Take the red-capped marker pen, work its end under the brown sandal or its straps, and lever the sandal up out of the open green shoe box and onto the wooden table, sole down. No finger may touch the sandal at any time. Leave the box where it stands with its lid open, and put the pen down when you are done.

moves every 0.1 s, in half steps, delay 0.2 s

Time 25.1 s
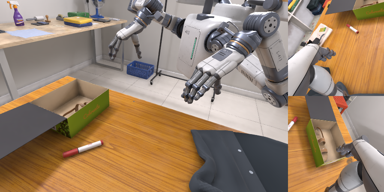C531 R484563423501600500407501464096t515488623i521606624m504606625r487607622l472604602e488520498 L544562358500600500594500535096t515512623i521394624m504394625r487393622l472396602e613563371

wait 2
Le485512497
L498500501e476520495
Le474520495
L498500501e475518497
Le472516496
Le473518498
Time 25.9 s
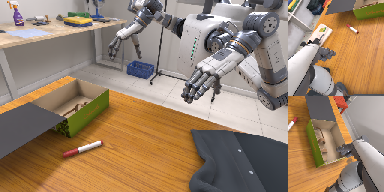C531 R484563423501600500407501464096t515488623i521606624m504606625r487607622l472604602e488520498 L544562358500600500594500535096t515512623i521394624m504394625r487393622l472396602e609567370

Le478514497
L498500501500502500500
hold
hold
hold
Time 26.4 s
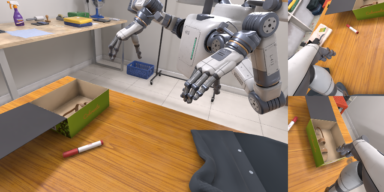C531 R484563423501600500407501464096t515488623i521606624m504606625r487607622l472604602e488520498 L544562358500600500594500535096t515512623i521394624m504394625r487393622l472396602e603571369

hold
Li499500500m500510500r500504501
Li497500500m500534493r500524499l501512505
Li495500500m501554471r501557481l505543504
Li495500500m502547457r502558455l507562480
Lm502524463r503535451l505547456
Lm501507482r501509470l502519459
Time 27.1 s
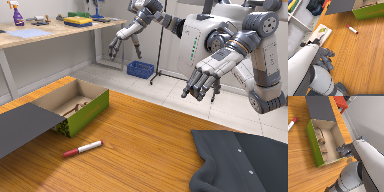C531 R484563423501600500407501464096t515488623i521606624m504606625r487607622l472604602e488520498 L544562358500600500594500534078t515512623i517395624m505443606r488440611l475428608e603570369

Lm500502493l500501478
Lm500500495r500500498l501500495
Lm500500496r500500498l501500498
Ll501500498
Lr500500498
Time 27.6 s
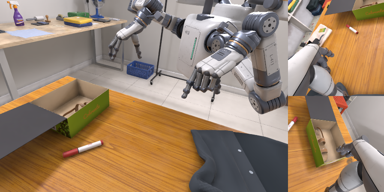C531 R484563423501600500407501464096t515488623i521606624m504606625r487607622l472604602e488520498 L544562358500600500594500534072t515512623i515395624m506456575r490460570l479462562e603570369

Lt500499501i500502501r500499497l500499499
L489506499498504501500t500488501i500517499
L469516499492512503500e511496504
L452526499488520504500t500487501i500512494e515494503
L437534500486528505500i501512484
L429538499485530507500t500496497i501511485
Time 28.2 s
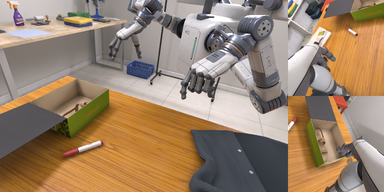C531 R484563423501600500407501464096t515488623i521606624m504606625r487607622l472604602e488520498 L539565358499600496596502528052t515501626i515412623m506457574r490459566l479461560e604570369

L425538497483530508500t500494492i501510490
L423538498483532508500t500489484i501509498e487494493
L426538499483532508500t501490485i501505500e483492491
L424538500482532509500t501490490i501503500
L423538501482532509500t501491496i500501500
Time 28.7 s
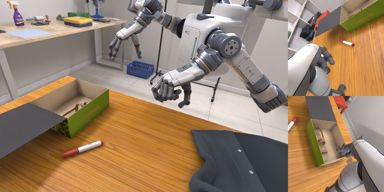C531 R484563423501600500407501464096t515488623i521606624m504606625r487607622l472604602e488520498 L519575357491598483600509500029t516487613i517429608m506457574r490459566l479461560e603568368

L423538501483534508500t499498500i500504499l500500499
L423538498485534509500t500494498i501511496m500500497r500500498l500500498
L423538498485532509500t501498499i500500501m500499500r500501500l500501500
L422538500483532508500t501497499i500499501m500500501
L423536501482532509500i499494502r500500501l500500501
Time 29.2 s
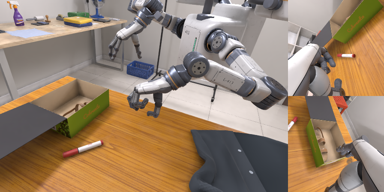C531 R484563423501600500407501464096t515488623i521606624m504606625r487607622l472604602e488520498 L499586355479594473594512468015t516477606i518437605m506457573r490460565l479461559e596562364

L421538503482532509500
L424538500483532508500
L423538498483532508500
L423538498482532509500
L426536499482532509500
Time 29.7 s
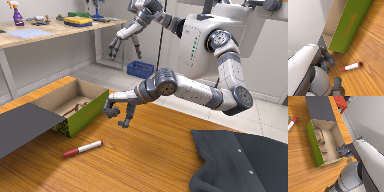C531 R484563423501600500407501464096t515488623i521606624m504606625r487607622l472604602e488520498 L478597354464587467580510441016t517475606i517431608m506457574r490460566l478461560e577573367

L426536496482532506500
L426536496482530506500
L435534497485528507500
L448526497486524505500
L466516498491514505500
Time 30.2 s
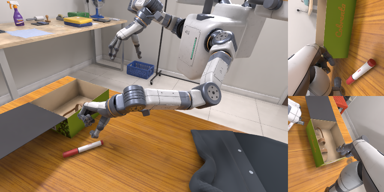C531 R484563423501600500407501464096t515488623i521606624m504606625r487607622l472604602e488520498 L457608353449579466559503419016t517475606i517431608m506457574r490460566l478461560e554575374

L487508500496506501500
L499502498
hold
hold
L506508498500498500500
L515522493501496502500
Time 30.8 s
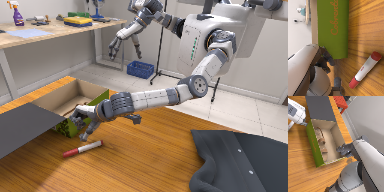C531 R484563423501600500407501464096t515488623i521606624m504606625r487607622l472604602e488520498 L451611352445577467551500414016t517475606i517431608m506457574r490460566l478461560e543570379

L521536491501494502500
L524542492500494500500
L519540495
L509534495
L502532499
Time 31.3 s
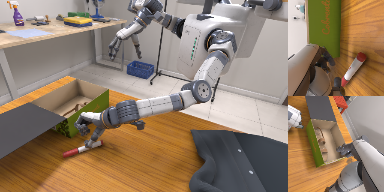C531 R484563423501600500407501464096t515488623i521606624m504606625r487607622l472604602e488520498 L455618351446577465554500416016t517475606i517431608m506457574r490460566l478461560e548575379

L498530501
L498520501
L500508500
hold
hold
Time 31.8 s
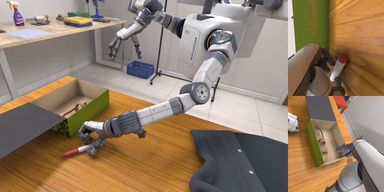C531 R484563423501600500407501464096t515488623i521606624m504606625r487607622l472604602e488520498 L457626350446577465554500416016t517475606i517431608m506457574r490460566l478461560e547577381

Lt500499501i500501500
Lt501496501i501505500
Lt501496500
Lt500496500i500505500
Li500505500
Li500505500
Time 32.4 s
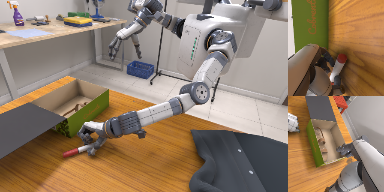C531 R484563423501600500407501464096t515488623i521606624m504606625r487607622l472604602e488520498 L457626350446577465554500416011t518471606i518435608m506457574r490460566l478461560e547577381

Lt500498500i501505500
Lt501497500i501505500
Lt500500499i500501499
Lt501497498i501504497m500500498r500500498l501500499
Lt501493496i502508495m500500497r500500497l501500497
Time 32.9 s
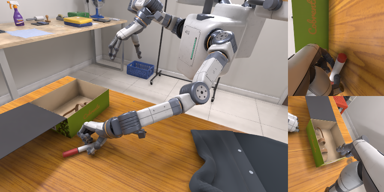C531 R484563423501600500407501464096t515488623i521606624m504606625r487607622l472604602e488520498 L457626350446577465554500416005t518469607i518440609m506457574r490460566l478461560e547577381

Lt501491496i502509495m500500497r500500497
Lm500500497r500500497l501500497
Lt500491496i501511495m500500497r500500497
Lm500500497r500500497l501499498
Lm500500497r500500497l500500498
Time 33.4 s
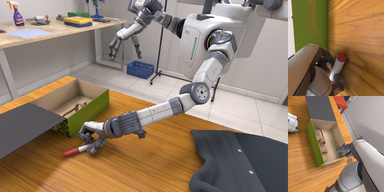C531 R484563423501600500407501464096t515488623i521606624m504606625r487607622l472604602e488520498 L457626350446577465554500416004t518468606i519441608m506457570r490460562l479461556e547577381

hold
Lm500500497r500499497l500500498
L500488500
L501470502500498500500
L503452510503494498500m500499498r500499499l500499499
L507436525508492497500
